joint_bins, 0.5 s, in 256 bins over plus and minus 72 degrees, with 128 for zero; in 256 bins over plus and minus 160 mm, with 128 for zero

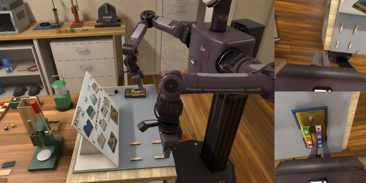R joints 107 57 -124 113 -75 17 -21, 357 -259 50, -29 8 -96, -28 -96 1, 17. L joints 141 63 -139 103 -84 20 -69, 449 386 190, 0 0 -100, -18 -98 0, 10. Torso joints 685. Base. Camera 668 855 800, -20 -81 -56, -96 26 -3

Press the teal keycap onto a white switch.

130 130 129 130 126 129 128 73 128 128 128 128 128 128 128 23 128 128 128 128
